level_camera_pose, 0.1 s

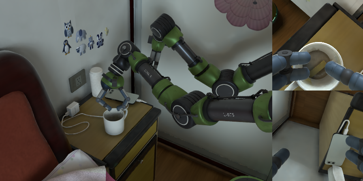R 74 663 1146, -17 98 7, -17 4 -98, 82, tips 0 -50 145, 12 49 146, -12 49 147. L -89 723 887, 4 87 -50, -100 0 -9, 18, tips 0 18 130, 12 -17 131, -12 -17 130. Camera 827, 0 58 82, 100 1 0
R518666537483598507483504402082t500500500i500500500m500500500 L478681472504587450400500491018t500500500i500500500m500500500

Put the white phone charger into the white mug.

Ri500501500 L478677472505587450400500491019
